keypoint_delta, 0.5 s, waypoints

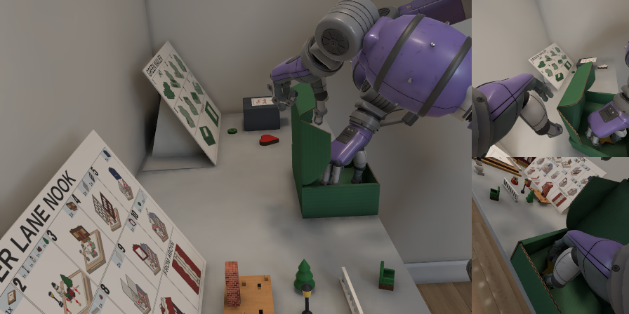R 195 466 844, -2 100 -2, -88 -2 -48, 28, tips 15 22 124, 23 67 126, 6 64 125, -10 43 56. L 99 259 785, 7 95 32, 67 19 -72, 62, tips 15 -8 124, 24 -85 125, 7 -85 125, -10 -40 67. Base. Camera 1273, -3 40 92, 100 7 0

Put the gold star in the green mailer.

R501509500486500493511501507t502516497i500491498m499493498r500500500 L500500499503500499497498505i500500500m500500500r500500500 B500500500
